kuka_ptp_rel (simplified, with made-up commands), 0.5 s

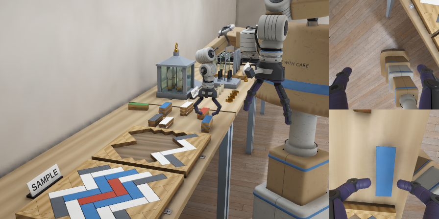R joints 87 121 -116 134 -67 -18 -31, 73 -499 74, 0 0 -100, -64 77 0, 46, tips 0 -32 130, 0 31 131. L joints 130 7 -125 76 -72 45 -116, 441 167 330, 0 0 -100, 0 -100 0, 126, tips 0 75 146, 0 -74 147. Torso joints 571. Base. Camera 1218 794 638, -54 -79 -30, -82 57 -1

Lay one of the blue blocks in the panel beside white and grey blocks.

R: PTP_REL {A1 -0.34, A2 0.72, A3 -1.64, A4 -1.17, A5 2.11, A6 -0.30, A7 -1.72}
R: GRIP(45.8)
L: PTP_REL {A1 0.10, A2 0.02, A3 0.02, A4 0.04, A5 -0.05, A6 0.05, A7 -0.01}
